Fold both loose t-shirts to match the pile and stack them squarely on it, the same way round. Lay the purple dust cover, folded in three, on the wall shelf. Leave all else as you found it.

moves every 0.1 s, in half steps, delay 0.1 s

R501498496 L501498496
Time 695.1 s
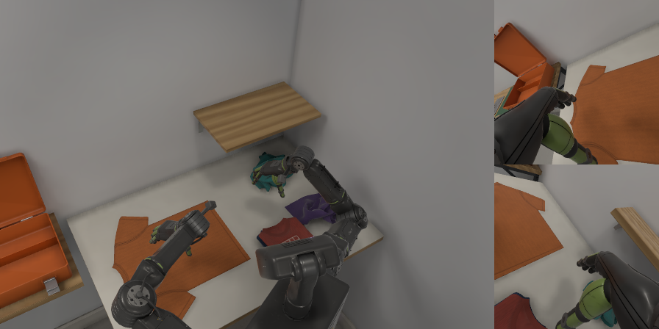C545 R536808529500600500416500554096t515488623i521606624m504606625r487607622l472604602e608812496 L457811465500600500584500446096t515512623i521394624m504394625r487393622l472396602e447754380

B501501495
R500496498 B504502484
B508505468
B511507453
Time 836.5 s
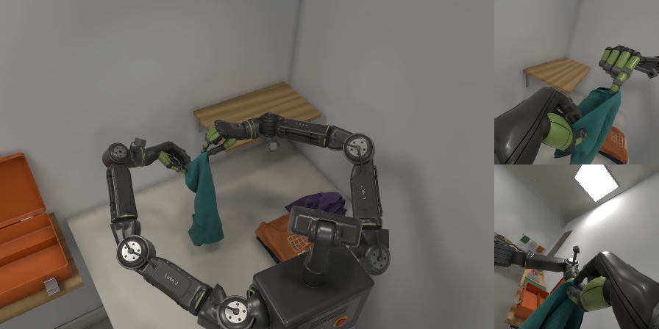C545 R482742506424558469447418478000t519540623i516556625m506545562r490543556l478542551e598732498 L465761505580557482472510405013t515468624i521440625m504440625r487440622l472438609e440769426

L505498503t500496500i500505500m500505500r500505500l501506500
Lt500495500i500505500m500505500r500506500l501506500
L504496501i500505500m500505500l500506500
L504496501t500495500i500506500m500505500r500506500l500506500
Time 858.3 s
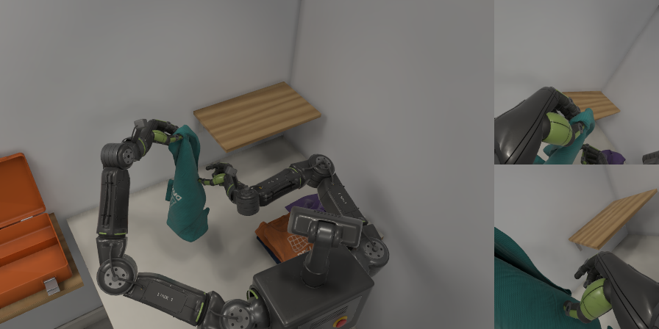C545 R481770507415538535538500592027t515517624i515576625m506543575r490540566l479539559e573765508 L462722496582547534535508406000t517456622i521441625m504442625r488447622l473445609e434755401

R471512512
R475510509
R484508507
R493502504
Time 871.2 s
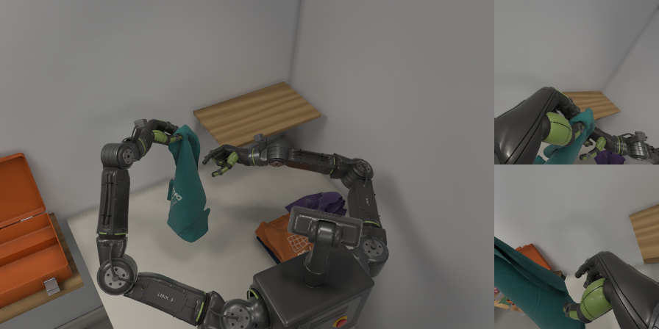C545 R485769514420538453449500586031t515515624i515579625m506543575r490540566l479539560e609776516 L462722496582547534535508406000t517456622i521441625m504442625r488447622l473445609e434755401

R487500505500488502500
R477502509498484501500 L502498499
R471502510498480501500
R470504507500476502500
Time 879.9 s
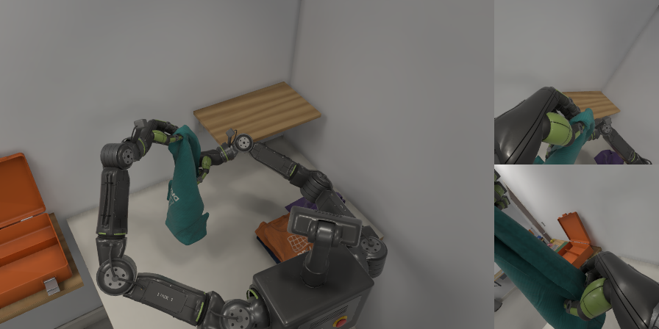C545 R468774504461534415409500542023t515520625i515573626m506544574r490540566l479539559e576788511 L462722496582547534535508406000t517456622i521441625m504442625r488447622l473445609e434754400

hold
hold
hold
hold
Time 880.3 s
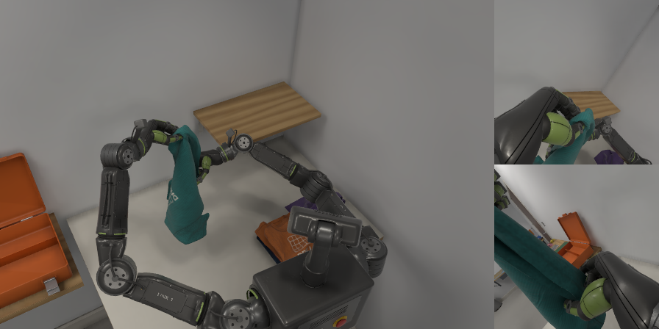C545 R468774504461534415409500542023t515520625i515573626m506544574r490540566l479539559e576788511 L462722496582547534535508406000t517456622i521441625m504442625r488447622l473445609e434754400

hold
hold
hold
hold
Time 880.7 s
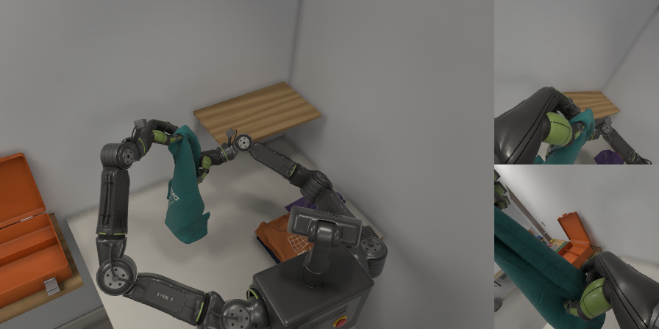C545 R468774504461534415409500542023t515520625i515573626m506544574r490540566l479539559e576788511 L462722496582547534535508406000t517456622i521441625m504442625r488447622l473445609e434754400

hold
hold
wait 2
R505496503t500502500i500498500
R508494510t501508499i501492499m500500499
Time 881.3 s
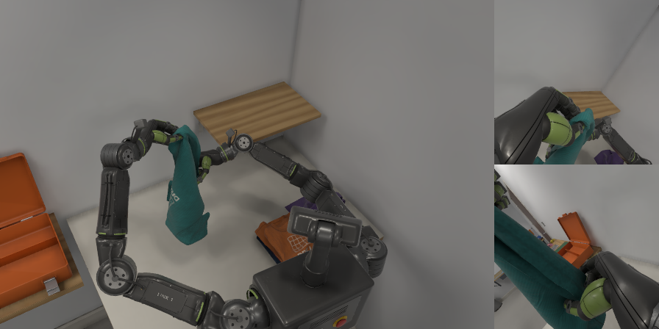C545 R468774504461534415409500542023t515520625i515573626m506544574r490540566l479539559e576788511 L462722496582547534535508406000t517456622i521441625m504442625r488447622l473445609e434754400

R509492512t501515497i501485497m500500497r500500497l501501498
R509492512t502522494i502479494
R510492511t501519495i502483495m500500497r500500497l501500497
R508494510m500500497r500500497l500500498
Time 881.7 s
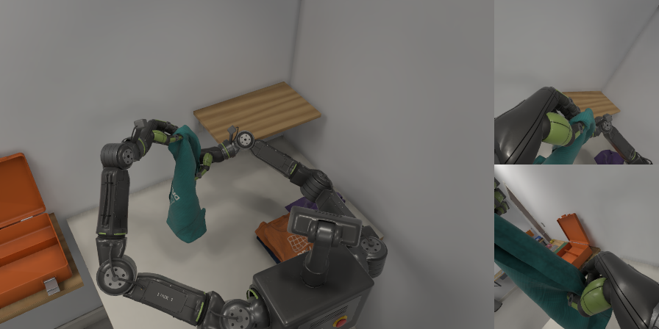C545 R470773507461534415409500542000t516536622i517557622m507544572r490540563l479540558e576787511 L462722496582547534535508406000t517456622i521441625m504442625r488447622l473445609e434754400

R507496506t500508498i501494498m500500497r500500497l500500498
Rt500504499i500496499m500500497r500500497l500500498
Rt500502500i500498500m500500497r500500497l501501498
Rt499500500i500500501m500500497l500501498
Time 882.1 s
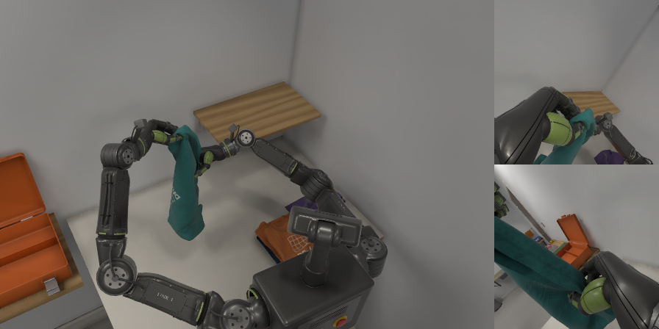C545 R470773508461534415409499542000t516536622i516558623m507544568r490540560l479540555e576787511 L462722496582547534535508406000t517456622i521441625m504442625r488447622l473445609e434754400

Rt500499501i500501501m500500497r500501498l500501498
Rt499499501m500500499r499502500
Ri499501501m500500501l500500501
Rt499499500m500500503r500500503l500499502
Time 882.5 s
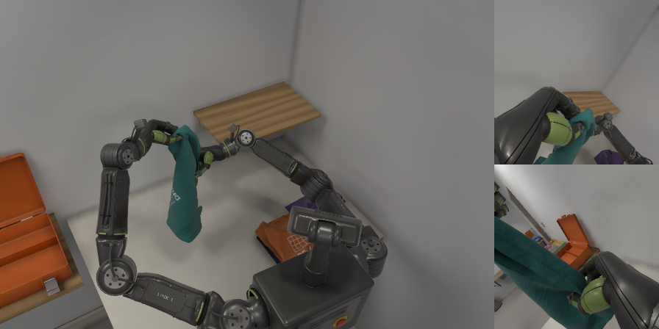C545 R470773508461534415409500542003t515534624i516559624m507544565r490541558l479541553e576787511 L462722496582547534535508406000t517456622i521441625m504442625r488447622l473445609e434754400

Rm500500504r500499503l500499503
Rm500500504r500499503l501499503
Rr500500503
Rm499500503l501500502
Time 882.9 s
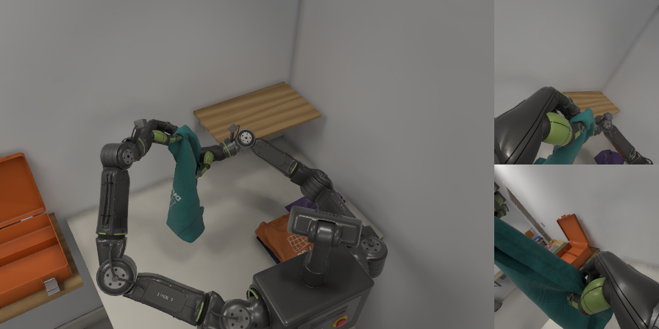C545 R470773508461534415409500542004t515533624i516560625m507544570r490541562l479539557e576787511 L462722496582547534535508406000t517456622i521441625m504442625r488447622l473445609e434754400

hold
Rr500500501
Rm500500501l500500501
Rt500500501
hold
Rr500500501
hold
Rt500501500m500500501
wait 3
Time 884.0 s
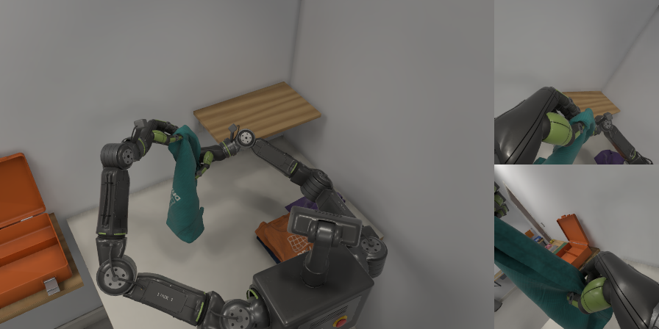C545 R470773508461534415409500542004t515533625i516560625m506543573r490541565l479539558e576787511 L462722496582547534535508406000t517456622i521441625m504442625r488447622l473445609e434754400

hold
R504496501
R505496503t500498500i500502500l500500501
R507494504t500492500i499509500m500500501r500499501
R511494505t500490500i499510500
R515492508
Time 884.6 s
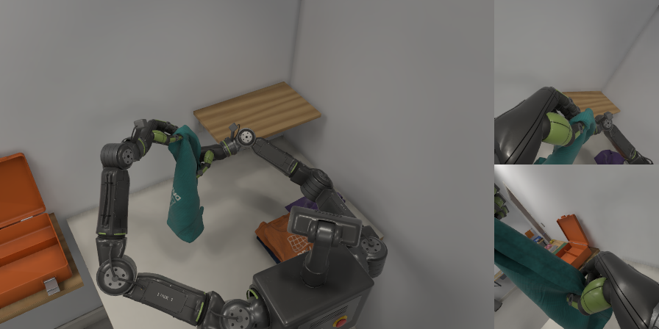C545 R471772509461534415409499542013t515527625i515567625m506544574r490540566l478539559e576787511 L462722496582547534535508406000t517456622i521441625m504442625r488447622l473445609e434754400

R516492510
R516492512i500501500
R516494510
R511496505
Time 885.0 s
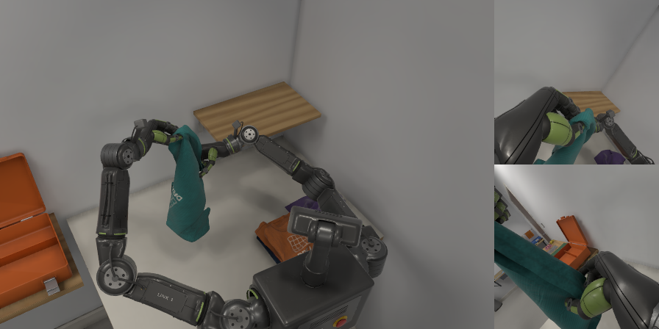C545 R474771512460534415409499542019t515523625i515570625m506543574r490540566l478539559e578786512 L462722496582547534535508406000t517456622i521441625m504442625r488447622l473445609e434754400

hold
hold
hold
hold
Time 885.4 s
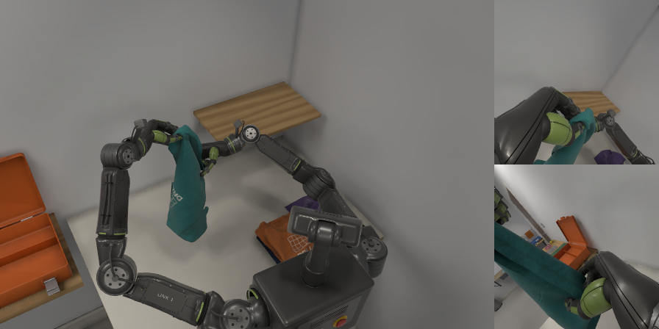C545 R474771512461534415409499542019t514523625i515570625m506543574r490540566l478539559e578786512 L462722496582547534535508406000t517456622i521441625m504442625r488447622l473445609e434754400

hold
hold
hold
hold
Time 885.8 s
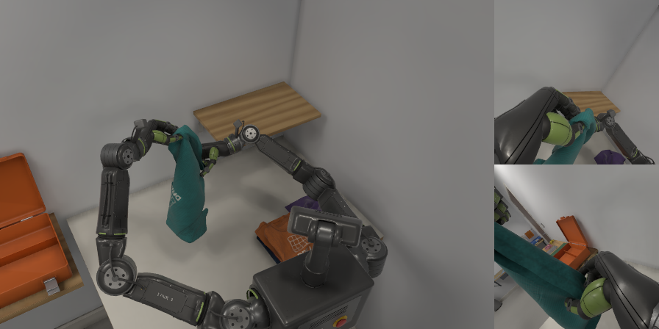C545 R474771512461534415409499542019t514523625i515570625m506543574r490540566l478539559e578786512 L462722496582547534535508406000t517456622i521441625m504442625r488447622l473445609e434754400

hold
hold
hold
hold
hold
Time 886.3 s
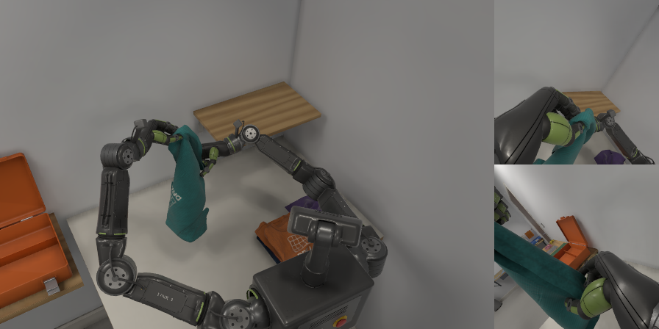C545 R474771512461534415409499542019t514523625i515570625m506543574r490540566l478539559e578786512 L462722496582547534535508406000t517456622i521441625m504442625r488447622l473445609e434754400

hold
hold
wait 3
R507496497t500498500i500503500
R509496496t500495500i500505500
